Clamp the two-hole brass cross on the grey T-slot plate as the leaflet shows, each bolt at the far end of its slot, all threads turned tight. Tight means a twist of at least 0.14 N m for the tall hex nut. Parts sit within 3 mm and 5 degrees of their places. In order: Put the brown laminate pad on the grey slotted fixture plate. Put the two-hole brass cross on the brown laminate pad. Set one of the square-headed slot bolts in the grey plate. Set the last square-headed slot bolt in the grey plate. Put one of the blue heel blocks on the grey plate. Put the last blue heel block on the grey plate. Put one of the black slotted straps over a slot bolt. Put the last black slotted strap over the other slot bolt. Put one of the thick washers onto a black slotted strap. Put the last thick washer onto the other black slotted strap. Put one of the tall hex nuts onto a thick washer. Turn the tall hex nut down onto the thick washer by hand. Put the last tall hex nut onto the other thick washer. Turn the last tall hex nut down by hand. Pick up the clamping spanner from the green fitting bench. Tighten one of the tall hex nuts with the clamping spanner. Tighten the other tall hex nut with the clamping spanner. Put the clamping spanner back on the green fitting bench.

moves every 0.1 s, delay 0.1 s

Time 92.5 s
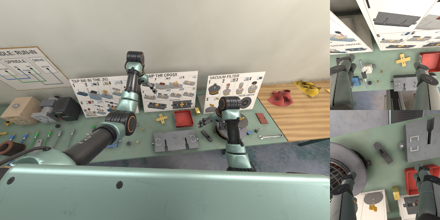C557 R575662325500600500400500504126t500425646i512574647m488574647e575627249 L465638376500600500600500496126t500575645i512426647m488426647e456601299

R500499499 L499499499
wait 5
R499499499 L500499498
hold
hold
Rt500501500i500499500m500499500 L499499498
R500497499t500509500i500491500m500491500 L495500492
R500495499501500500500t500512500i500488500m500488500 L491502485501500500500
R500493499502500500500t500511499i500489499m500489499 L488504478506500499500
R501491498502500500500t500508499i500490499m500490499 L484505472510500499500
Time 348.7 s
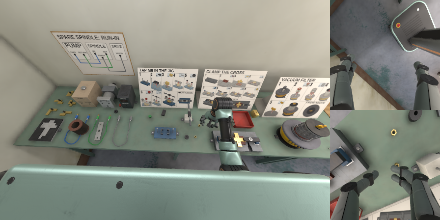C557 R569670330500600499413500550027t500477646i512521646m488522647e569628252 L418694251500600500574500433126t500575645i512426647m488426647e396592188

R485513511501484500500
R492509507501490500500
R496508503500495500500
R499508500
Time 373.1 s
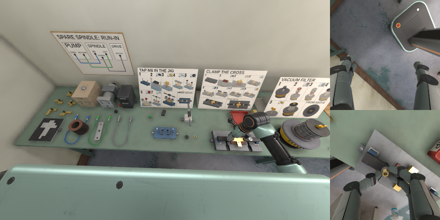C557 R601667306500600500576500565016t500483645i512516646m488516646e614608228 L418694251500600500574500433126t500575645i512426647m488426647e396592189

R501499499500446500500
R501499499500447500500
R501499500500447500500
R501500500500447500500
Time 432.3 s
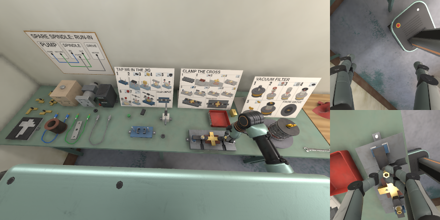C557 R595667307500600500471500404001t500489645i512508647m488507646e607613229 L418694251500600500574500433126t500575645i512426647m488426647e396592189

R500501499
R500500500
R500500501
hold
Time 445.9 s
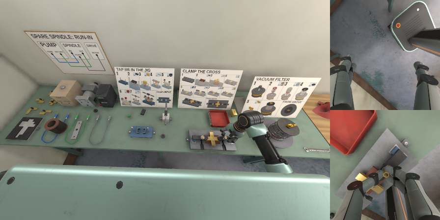C557 R595667307500600499568500427003t500488646i512508646m488508647e607614229 L418694251500600500574500433126t500575645i512426647m488426647e396592189

Rt500497500i500504500m500504500
Rt500495500i500508500m500506500
R500500500t500497500m500506500
Ri500504500m500504500
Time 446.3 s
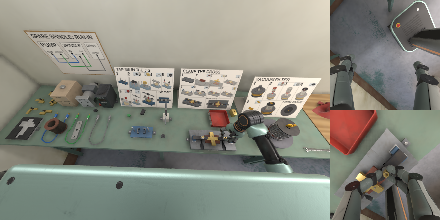C557 R595667307500600499568500427013t500484646i512514646m488513646e607614229 L418694251500600500574500433126t500575645i512426647m488426647e396592189

hold
hold
R499499499500493500500
R499498498501483500500
R500498498501470500500
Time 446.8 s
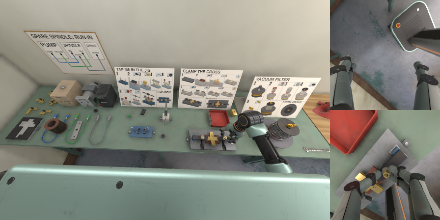C557 R595667307500600499571500430016t500483646i512516647m488516647e606614229 L418694251500600500574500433126t500575645i512426647m488426647e396592189

R500499498500457500500
R499500499500450500500
R499500499500447500500
R500499498500447500500
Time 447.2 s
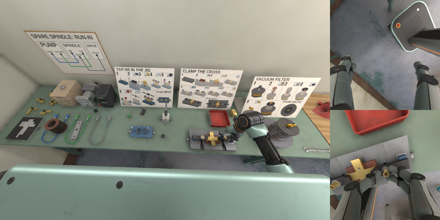C557 R594667307500600500598500482016t500483646i512516647m488516647e607613229 L418694251500600500574500433126t500575645i512426647m488426647e396592189

R501499498500447500500
R501499498500446500500
R501500498500446500500
R501500499500446500500
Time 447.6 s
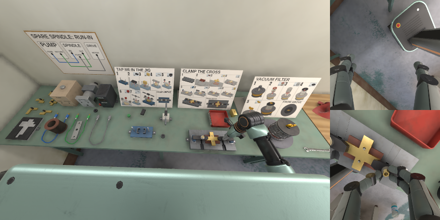C557 R595667306500600500581500559016t500483646i512516647m488516647e608613228 L418694251500600500574500433126t500575645i512426647m488426647e396592189

R501500499500446500500
R501499499500447500500
R501499500500447500500
R501499500500447500500
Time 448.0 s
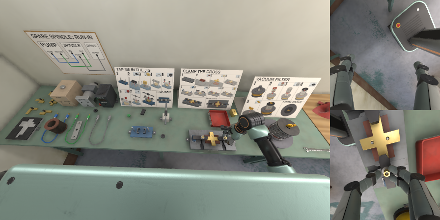C557 R595667306500600500513500599016t500483646i512516647m488516647e608612228 L418694251500600500574500433126t500575645i512426647m488426647e396592189

R501499500500447500500
R501500500500446500500
R501500501500447500500
R501499501500446500500
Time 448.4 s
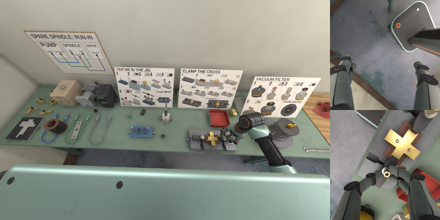C557 R596667306500600500437500578016t500483646i512516647m488516647e609612228 L418694251500600500574500433126t500575645i512426647m488426647e396592189

R501499501500446500500
R500500501500447500500
R500499501500447500500
R499499501500447500500
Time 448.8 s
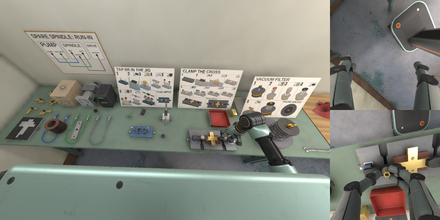C557 R596667306500600500400500507016t500483646i512516647m488516647e609612228 L418694251500600500574500433126t500575645i512426647m488426647e396592189

R499499501500447500500
R499500501500448500500
R499500501500447500500
R499499500500454500500
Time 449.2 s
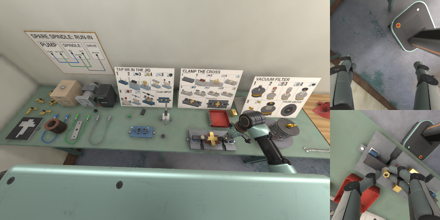C557 R596667307500600500425500433016t500483646i512516647m488516647e608612229 L418694251500600500574500433126t500575645i512426647m488426647e396592189

R499499500500466500500
R499499500501480500500
hold
hold
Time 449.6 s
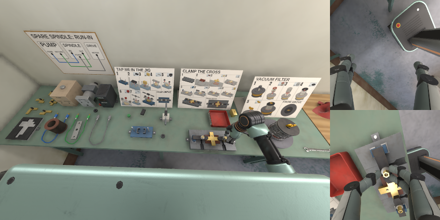C557 R595667307500600500470500405016t500483646i512516647m488516647e608613229 L418694251500600500574500433126t500575645i512426647m488426647e396592189

Rt500501500i500499500m500499500
Rt500505500i500495500m500495500
hold
Rt500505500i500495500m500495500
Rt500505500i500495500m500495500
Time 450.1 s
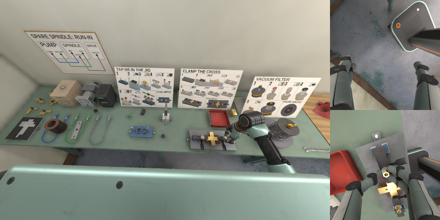C557 R595667307500600500471500404009t500487646i512513647m488513647e608613229 L418694251500600500574500433126t500575645i512426647m488426647e396592189

Rt500505500i500495500m500495500
Rt500500499i500495500m500500499
Rt500503499i500498499m500498499
Rt500507497i500497498m500495498
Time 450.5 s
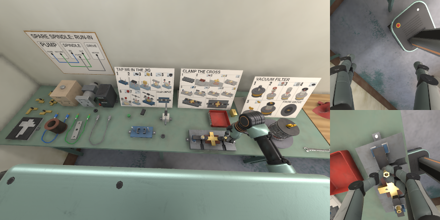C557 R595667307500600500470500404004t500489646i512509647m488510647e608613229 L418694251500600500574500433126t500575645i512426647m488426647e396592189

Rt500511496i500495497m500493498
Rt500508497i500495498
R500500499500506500500
R500500499500516500500t500507497i500495498
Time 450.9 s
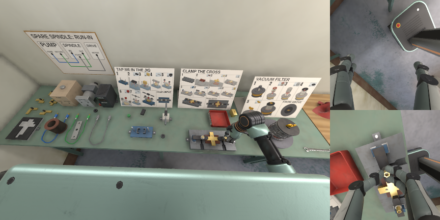C557 R595667307500600500470500404001t500491646i512508646m488510647e608613229 L418694251500600500574500433126t500575645i512426647m488426647e396592188

R501499499500530500500
R501499499500543500500
R501500499500550500500t500508497
R501500499500553500500t500509496i500494497m500493497
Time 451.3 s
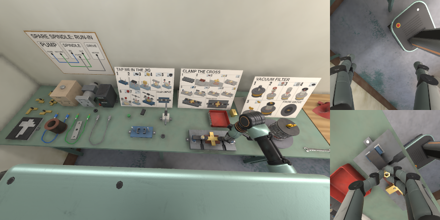C557 R596667307500600501433500426001t500491646i512508646m488509647e609612228 L418694251500600500574500433126t500575645i512426647m488426647e396592189

R501499499500554500500t500510495i500493497m500492496
R500499498500553500500
R500499498500554500500m500492497
R500499498500553500500t500509496
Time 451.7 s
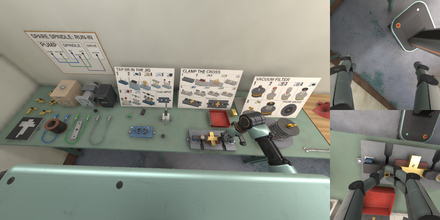C557 R596667307500600501400500497000t500491645i512508646m488509646e609612228 L418694251500600500574500433126t500575645i512426647m488426647e396592189

R499499499500553500500
R499499499500553500500
R499499499500553500500
R499499499500553500500
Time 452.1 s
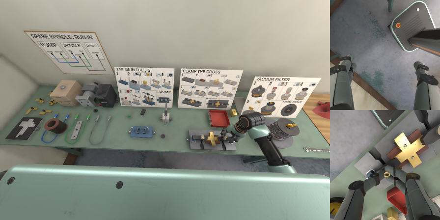C557 R596667306501600500430500571001t500491645i512508646m488509647e609612228 L418694251500600500574500433126t500575645i512426647m488426647e396592189

R498499499500554500500
R498499499501553500500
R499499500501553500500
R499499500500552500500
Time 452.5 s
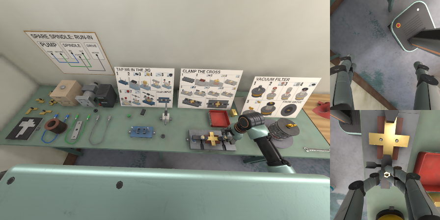C557 R595667306501600500503500600001t500491645i512508646m488509647e608613228 L418694251500600500574500433126t500575645i512426647m488426647e396592188

R499499501500553500500
R499499501500554500500
R499499501500553500500
R499499501500554500500
